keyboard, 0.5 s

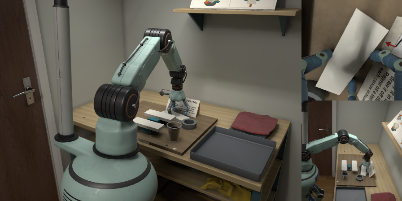R 137 650 1416, 0 100 0, 74 0 68, 75, tips 0 -48 146, 38 23 146, -38 23 146. Base. Camera 1489, -1 37 93, 100 2 0

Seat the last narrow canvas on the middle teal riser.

> a5 r50 s4 x16 index 0 -1 1
